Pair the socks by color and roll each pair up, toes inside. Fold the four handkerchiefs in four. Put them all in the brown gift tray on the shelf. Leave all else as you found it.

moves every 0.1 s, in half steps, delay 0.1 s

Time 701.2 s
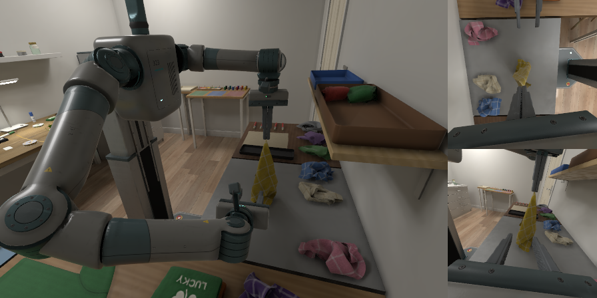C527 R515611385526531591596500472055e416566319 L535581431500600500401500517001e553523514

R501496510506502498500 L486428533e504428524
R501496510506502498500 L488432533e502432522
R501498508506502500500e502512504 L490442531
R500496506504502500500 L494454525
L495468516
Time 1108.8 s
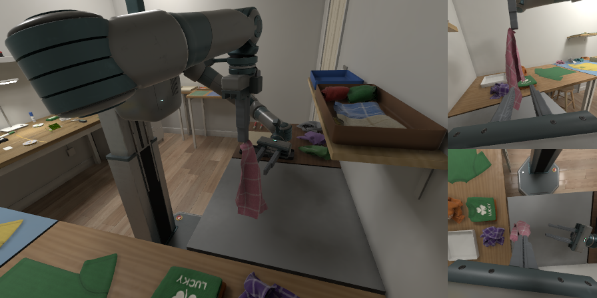C527 R509562381500600500547500588001e455504317 L525605409445517418417497556040e531582542

R496498502500490500500 L504494504498504494500e507490489
hold
hold
hold
hold
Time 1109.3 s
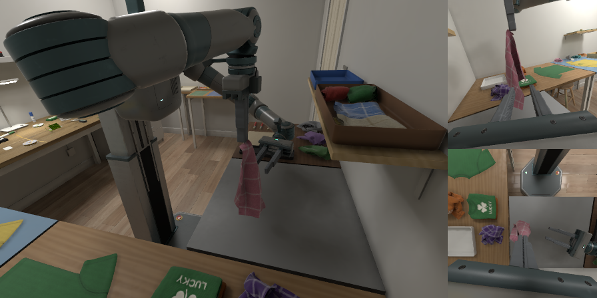C527 R509562381500600500543500590001e455504317 L526605409444518419418499557040e532581542

hold
L498498502
hold
L498498500498500500497
L494498496498500500497
L485498489498500500497
L476500480
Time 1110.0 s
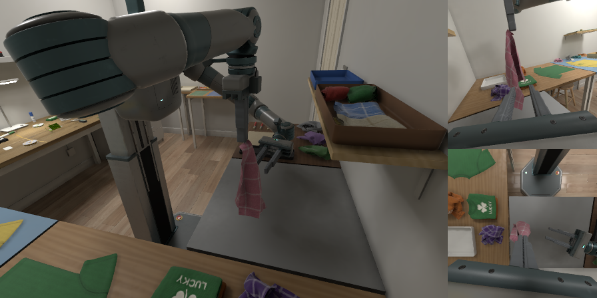C527 R509562381500600500543500590001e455504317 L525605408444517419418500557034e532581541

L468500470498500500496
L464500467
L461500465496498502497
L463502465
L463502465496498502500
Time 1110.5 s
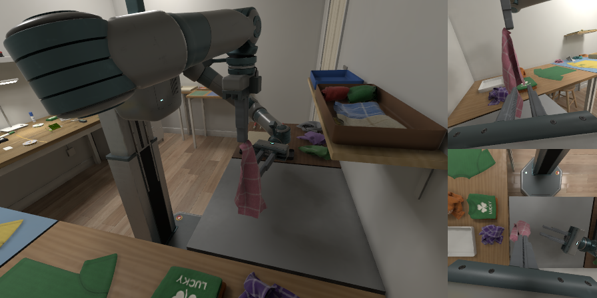C527 R509562381500600500543500590001e455504317 L518605401444515419418500557027e530585536

L467502464
L471502466
L474502468
L476502470500500500497
L476504470
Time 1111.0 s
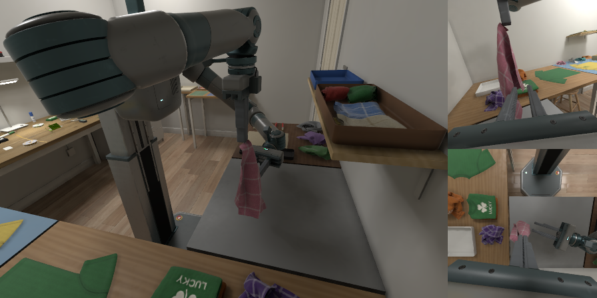C527 R509562381500600500543500590001e455504317 L512606393444514418417500556027e528587530

L476504470500500500497
L478504474
L480502477500500500490
L487500485
hold
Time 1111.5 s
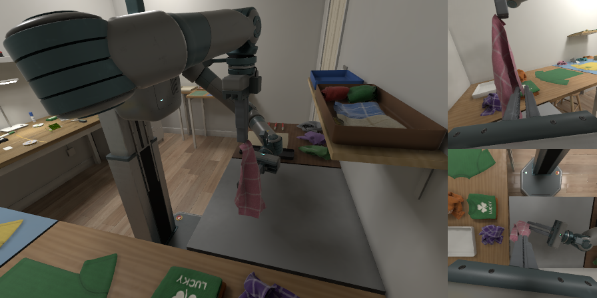C527 R509562381500600500543500590001e455504317 L507608387444514418418500557012e527588524

hold
hold
L498498502500500498497
hold
hold
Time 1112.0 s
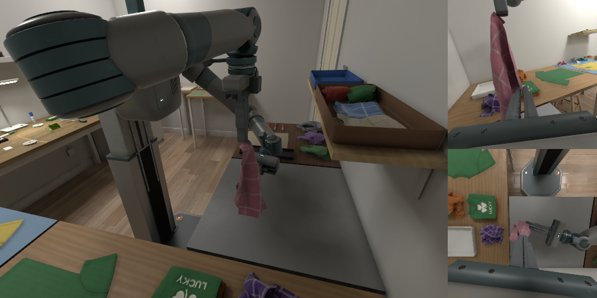C527 R509562381500600500543500590001e455504317 L507608386444514418417500556008e527588524

hold
hold
L498496502498500500495
hold
L498498502
Le506494498
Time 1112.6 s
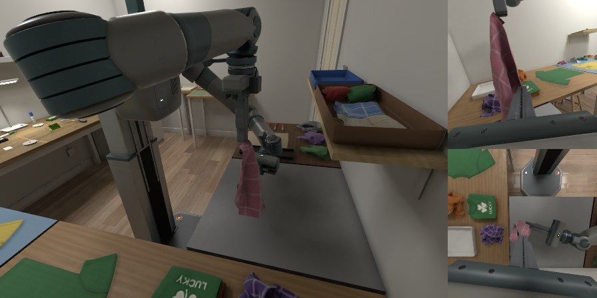C527 R509562381500600500543500590001e455504317 L507607386444514418417501556002e527588524

hold
hold
hold
R498498504500502500500 L503494510504498500500
R496498504500508500500 L508492522508498497500
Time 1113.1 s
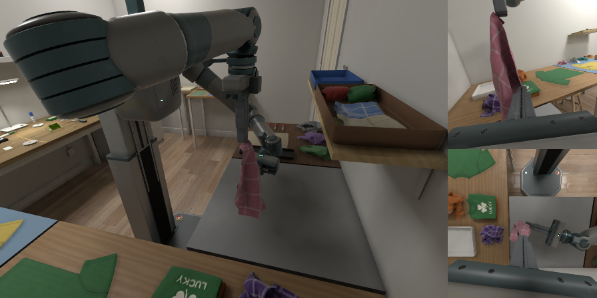C527 R509562381500600500543500590001e455504317 L507608386444514418417501556002e528587524

R496502504500516502500 L515486539513494491500
R496504502502522504500 L522480555519492489500
R498506502502528504500e500500500 L529474564525492484500
R498508502502530504500 L531474570529492484500
R498510504504532506500 L531472570529492484500
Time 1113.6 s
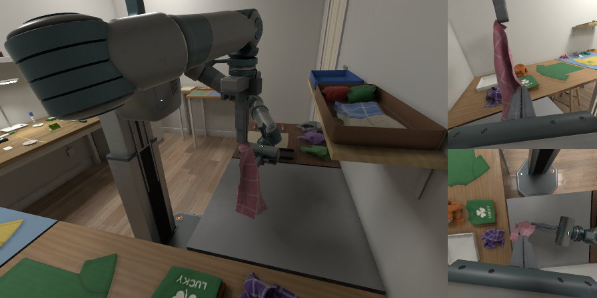C527 R509564381498600502556500583001e455504316 L511604395450529418414500552002e540571536

R498512506506532506500 L529470570531492484500
R503514510509532507500 L527468568533492484500
R505518512509530509500 L525466566533492482500
R507520512511530509500 L523466565535492483500
R507520514513530509500 L523464565535492483500
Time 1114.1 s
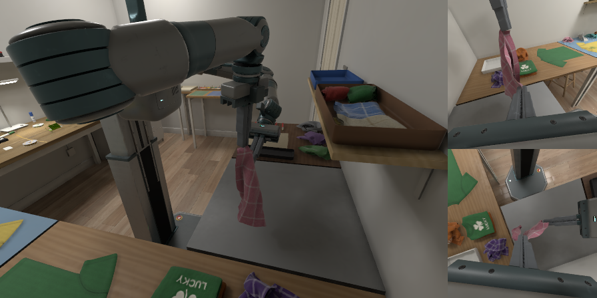C527 R509567383493599508574500567001e455507316 L518598410461553425411500546002e552537543

R507522516515530509500 L520464561535492483500
R507522516515530509500 L520464559535492483500
R507526518517530509500e496520496 L518466553537494483500e500376478
R510526521521528509500 L517466547537494485500
R510528525523528508500 L515466543537494485500
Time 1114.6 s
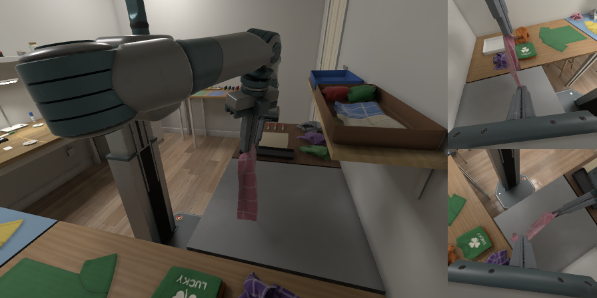C527 R511573386489597522588499548001e454512316 L523590423473575440409499540002e553506541

R510528525525526510500 L515464541537494485500
R512530527525526510500 L513464541537494483500
R512530527525526508500 L515464541537494485500
R512530527527526508500 L513466539537494485500
R510530529527526506500 L513468535535496485500
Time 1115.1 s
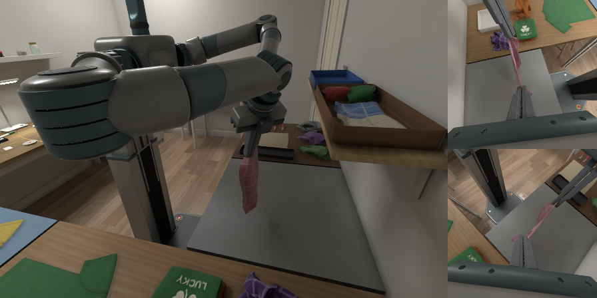C527 R514580391488590542596499529001e452519314 L527583431485592463407499536002e550487533

R510530531528526504500 L510470529535496485500
R510530533528526502500 L510470525535496487500e477438437
R513530535530526502500 L508470524535496489500e475444434
R515530535530524502500 L510470521535496487500
R515532537530524502500 L508470522535496487500
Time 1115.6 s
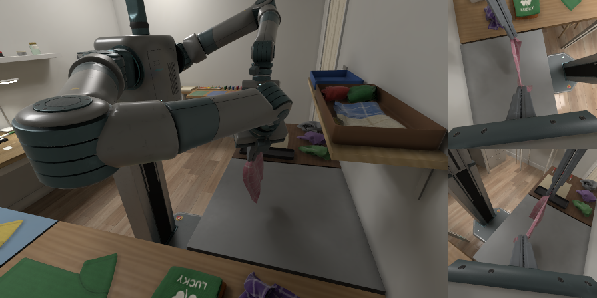C527 R517587398495578563600498510001e446528313 L529576437495599488405499533002e545473520

R513530537530524502500 L508470522535496487500
R513532539530524500500 L507472520533496488500
R513530541530524500500 L507472518535498487500
R515530545530522498500 L507474516535498487500
R515530547530522496500 L507474514537498487500
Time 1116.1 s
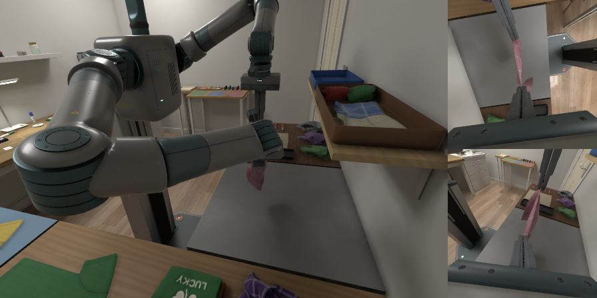C527 R521593407507561579600499492001e442539313 L531571440504599515405499530002e538465504

R518530549530520494500e487556511 L507476512537500487500
R518530551530520494500e489560515 L505478510537500489500
R518528549530520494500e489566519 L503478508535500489500
R515528547528518494500e487570521 L505480508533500490500
R511522537522514494500 L502482506525500490500
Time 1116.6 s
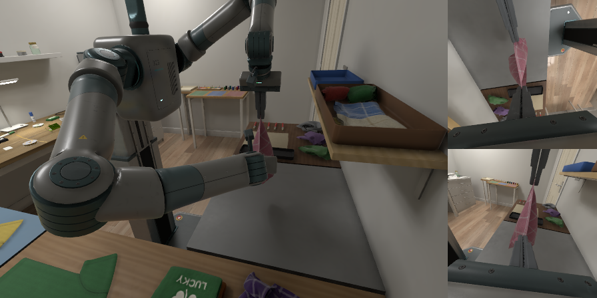C527 R525599417522539589597499476001e439553317 L532567442512590542404499529002e531464487

R506518526514510495500 L502486506518500493500
R503512514506506498500 L500488506510500495500
hold
hold
L500494504
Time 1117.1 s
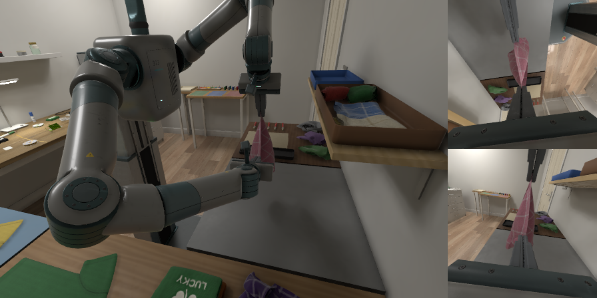C527 R527602422528530591596499471001e437559319 L533565442515585551404500529002e528465481

R496504500
hold
hold
hold
hold
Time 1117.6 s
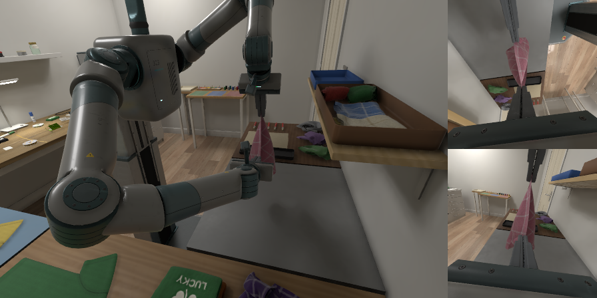C527 R527602422528530591596499471001e437559319 L533565442515585551404500529002e528465481

hold
hold
hold
hold
hold
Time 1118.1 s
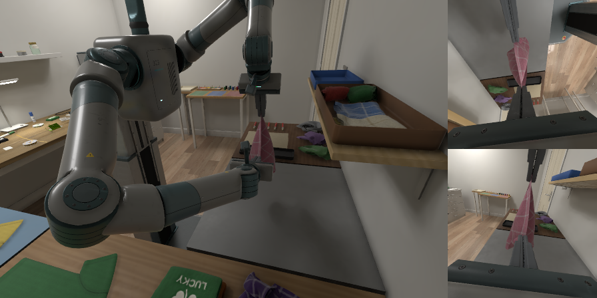C527 R527602422528530591596499471001e437559319 L533565442515585551404500529002e528465481

hold
hold
hold
hold
hold
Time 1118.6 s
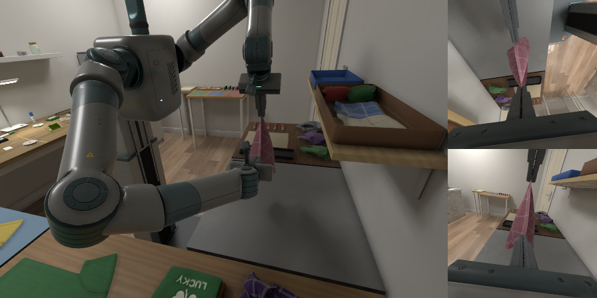C527 R527602422528530591596499471001e437559319 L533565442515585551404500529002e528465481

hold
hold
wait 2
R498504504
R499504510496500502507
R501504518
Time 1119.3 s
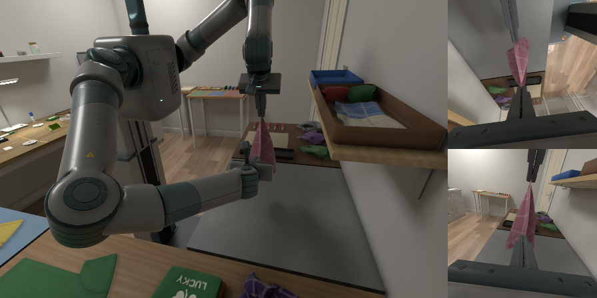C527 R527602422528530591596499471001e437559319 L533565442515585551404500529002e528465481

R504504522498500500511
R504500524
R503502518498500500509
R501502512
R498502502500500500505
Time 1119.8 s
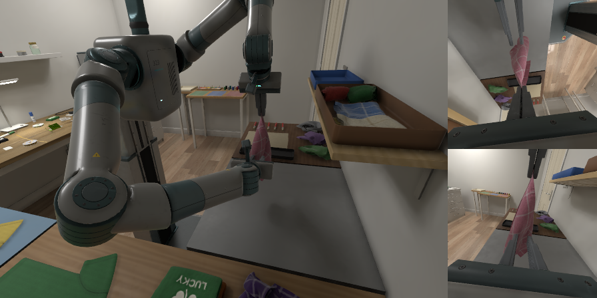C527 R528603426528531591596500470025e440559320 L533564442515585551404500529002e528464482

R493504486
R488504469500500500504
R483504453
R480506445500500500503
R478512439
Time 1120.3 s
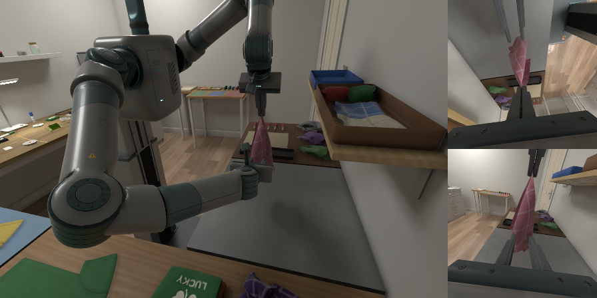C527 R526604420528531591595500470037e435559318 L533564442515585551404500529002e528464482

R477516433502500500504
R475518430504500498500
R475520430504500498503e465498492
R475520430504500500500
R477520433
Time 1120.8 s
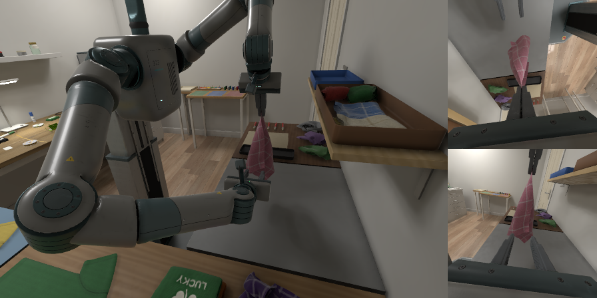C527 R521608404529529591595500470044e426558316 L533565442515585551404500529002e528464482

R480516445502500500500
R485510461
R491506481
hold
hold
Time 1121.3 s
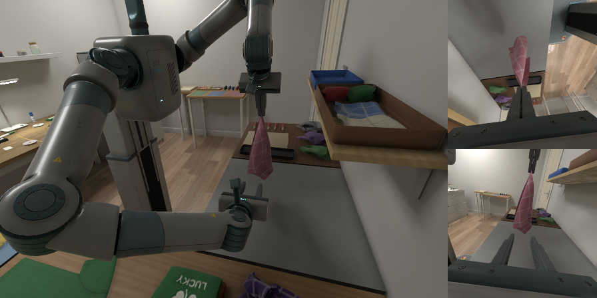C527 R517611394528527592596500470044e422558316 L533564442515585551404500529002e528464482

R500498502
hold
hold
hold
hold
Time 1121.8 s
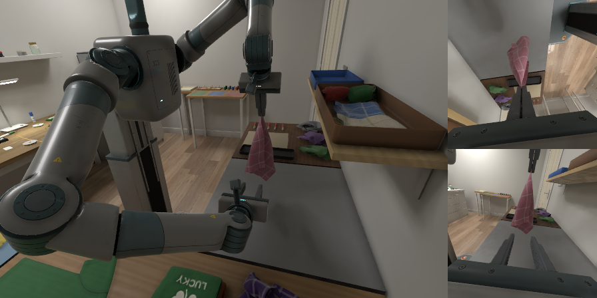C527 R518611394528528592596500470044e422558316 L533565442515585551404500529002e528464482

hold
hold
hold
hold
hold
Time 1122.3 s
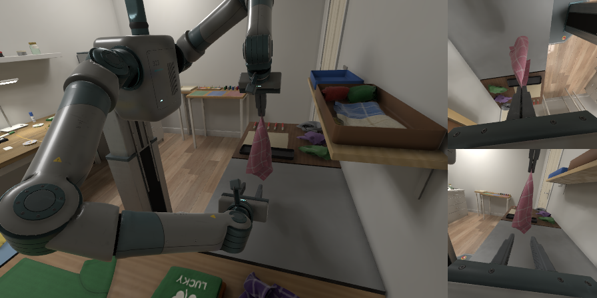C527 R518611394528528592596500470044e422558316 L533565442515585551404500529002e528464482

hold
hold
hold
hold
hold
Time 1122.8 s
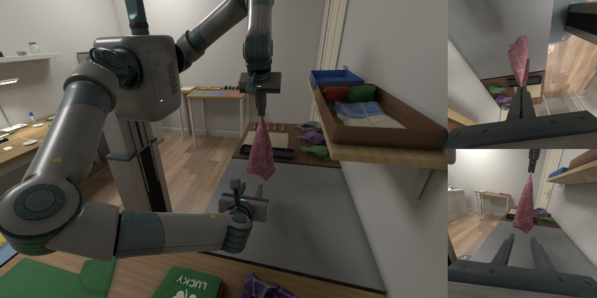C527 R518611394528528592596500470044e422558316 L533565442515585551404500529002e528464482

hold
hold
hold
hold
hold
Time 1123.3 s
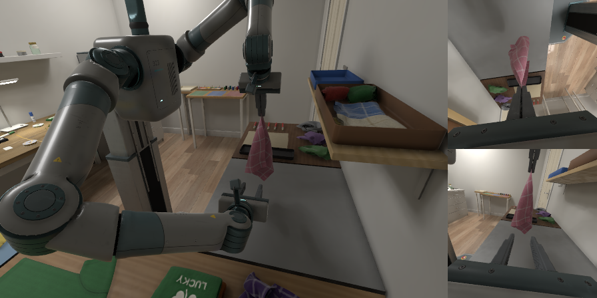C527 R518611394528528592596500470044e422558316 L533565442515585551404500529002e528464482

hold
hold
hold
hold
hold
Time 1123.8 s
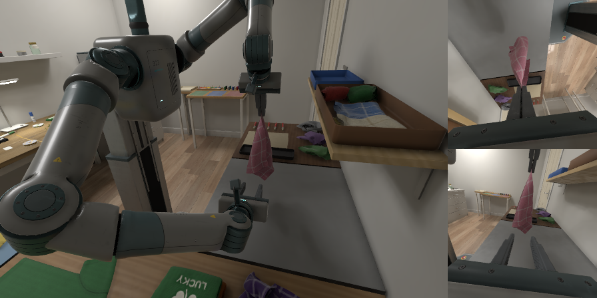C527 R518611394528528592596500470044e422558316 L533565442515585551404500529002e528464482

hold
hold
hold
hold
hold
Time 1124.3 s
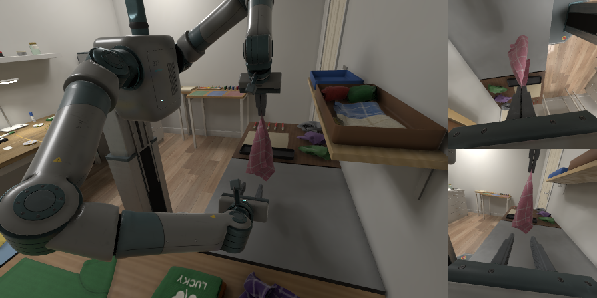C527 R518611394528528592596500470044e422558316 L533565442515585551404500529002e528464482

hold
hold
hold
hold
hold
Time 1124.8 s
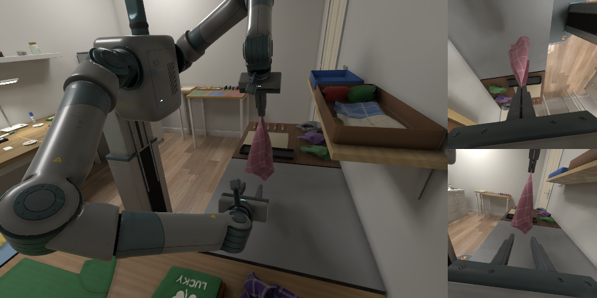C527 R518611394528528592596500470044e422558316 L533565442515585551404500529002e528464482

hold
hold
hold
hold
hold
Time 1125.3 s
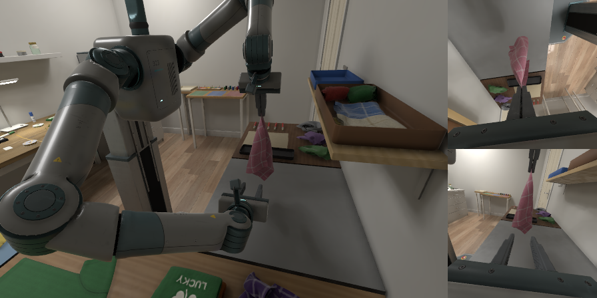C527 R518611394528528592596500470044e422558316 L533565442515585551404500529002e528464482

hold
hold
hold
hold
hold
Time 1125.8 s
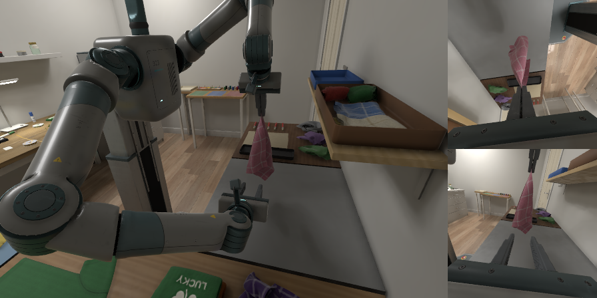C527 R518611394528528592596500470044e422558316 L533565442515585551404500529002e528464482

hold
hold
hold
hold
hold
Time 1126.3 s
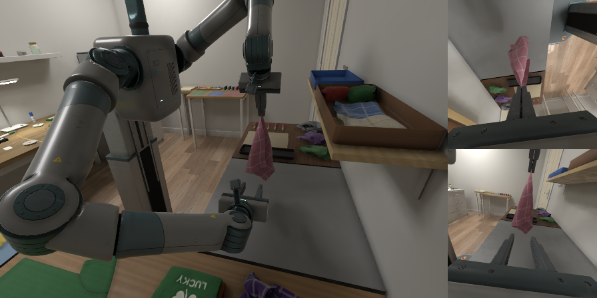C527 R518611394528528592596500470044e422558316 L533565442515585551404500529002e528464482

hold
hold
hold
hold
hold
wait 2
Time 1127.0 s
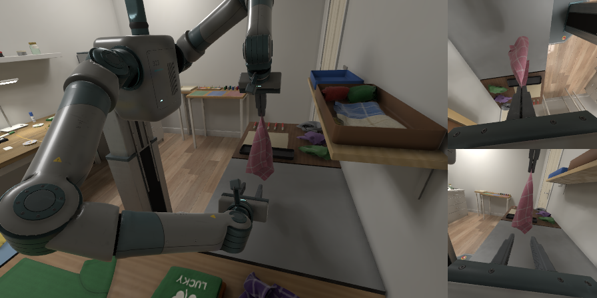C527 R518611394528528592596500470044e422558316 L533565442515585551404500529002e528464482

hold
hold
hold
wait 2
L498498504500502500500
L498498502500506500500
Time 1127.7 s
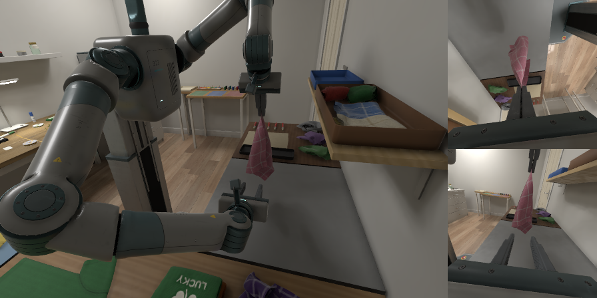C527 R518611394528528592596500470044e422558316 L533565442515585551404500529002e528464482

L498498502500512500500
L498498502500516500500
L498498502498522500500e496494498
L498498502498524502500
L498498502498524502500
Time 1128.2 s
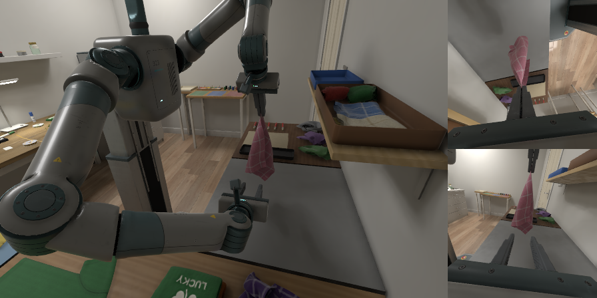C527 R518611394528528592596500470044e422558316 L533564442522585548409500542002e528463482

L498498500500524500500
L498498500500526500500
L498498500500526500500
L496498500498526500500
L496498500498524500500
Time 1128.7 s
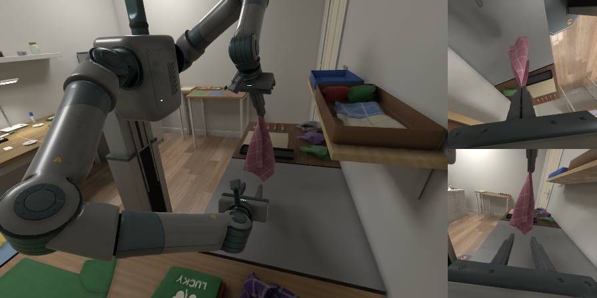C527 R518612394528528592596500470044e422558316 L533564441530585543419499558002e527461483

L498498502498526500500
L498498502500526502500
L498498502500526502500
L498498500500524502500e498494504
L498498500498524500500
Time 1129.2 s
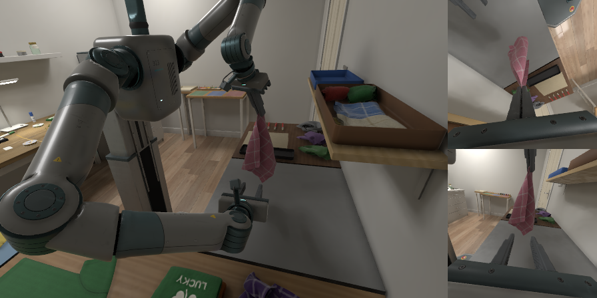C527 R518611394528528592596500470044e422558316 L533564441537586536432499573002e527460486

L498498500498526500500
L496498500498526500500
L498498500500526500500
L498498502500524500500
L498498502500524500500
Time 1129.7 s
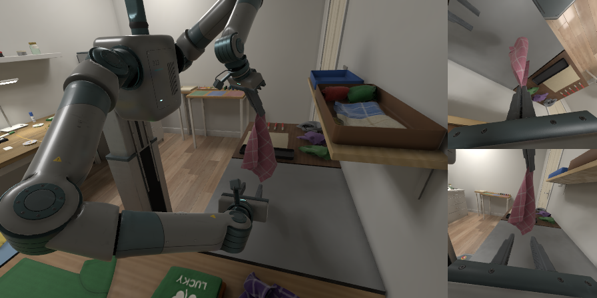C527 R518611394528528592596500470044e422558316 L532564441543586528447499585002e527458488

L498498502498526502500
L498498500498526502500
L498498500500526500500
L498498500500524500500
L496498500500524500500
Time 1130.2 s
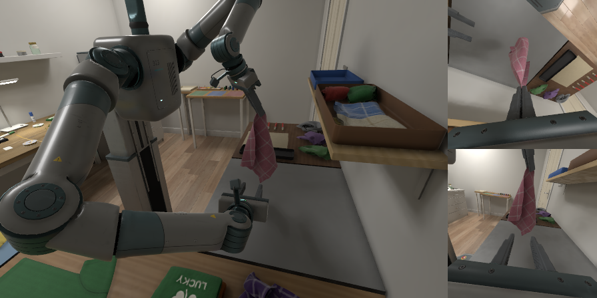C527 R518611394528528592596500470044e422558316 L532564440547586518465499594002e529457492

L496498500498526500500
L498498502498526500500
L498498502498524500500e505496520
L498498502500524502500
L498498500500522502500
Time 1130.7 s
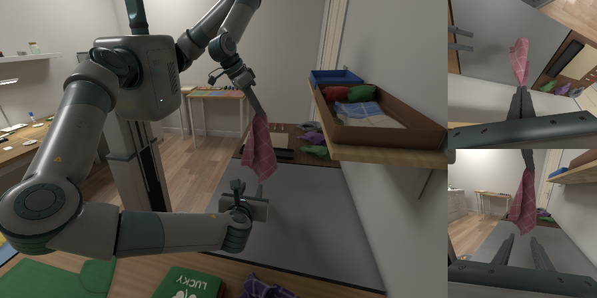C527 R518611394528528592596500470044e422558316 L532564440549587508483500599002e530456496

L498498502500516500500
L498498502500510500500
L498498502500506500500
hold
hold
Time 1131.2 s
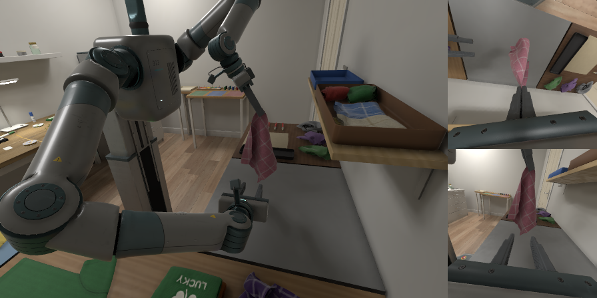C527 R518611394528528592596500470044e422558316 L532564440550587504492500600002e530456498

hold
hold
hold
hold
hold
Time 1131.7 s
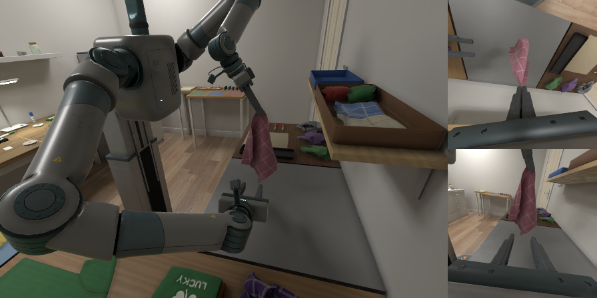C527 R518611394528528592596500470044e422558316 L532564439550587504492500600002e530456498

hold
hold
hold
hold
hold
